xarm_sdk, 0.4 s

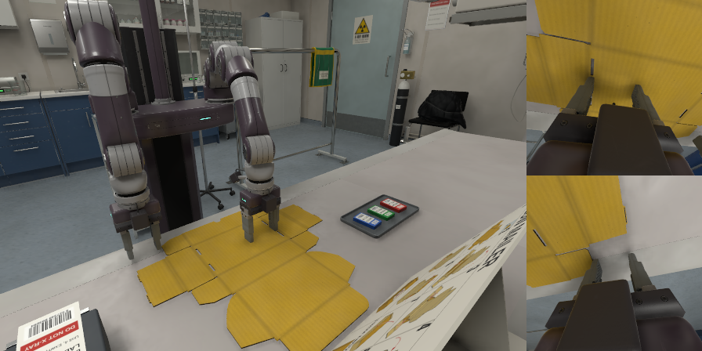R 437 -256 27, -2 -2 -100, -5 -100 2, 50. L 544 13 15, 0 0 -100, 0 -100 0, 70. Base. Camera 1037 -339 428, -74 55 -39, 60 80 -3
right.set_servo_cartesian([436.6, -256.3, 27.0, 179.1, 1.2, -2.7])
right.set_gripper_position(456)
left.set_servo_cartesian([544.0, 13.5, 14.9, 180.0, 0.2, 0.1])
left.set_gripper_position(633)
base.move(0.0, 0.0, 0.0)

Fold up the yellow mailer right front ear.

right.set_servo_cartesian([437.6, -255.8, 25.8, 179.0, 1.0, -2.6])
left.set_servo_cartesian([539.4, 13.8, 1.1, 179.8, 0.5, 0.0])
